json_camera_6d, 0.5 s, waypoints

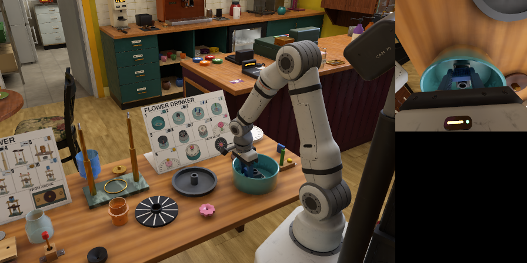R 201 169 1283, 17 86 49, -47 -36 81, 39. Base. Camera 818, -1 -88 -48
{"arm": {"position": [0.201, 0.169, 1.283], "rotation": [-0.867, 0.367, -0.336, -0.466, -0.364, 0.806], "gripper": 0.039}, "base": [0.000, 0.000, 0.000]}

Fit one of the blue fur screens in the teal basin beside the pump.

{"arm": {"position": [0.200, 0.177, 1.289], "rotation": [-0.876, 0.313, -0.366, -0.470, -0.389, 0.793], "gripper": 0.000}, "base": [0.000, 0.000, 0.000]}
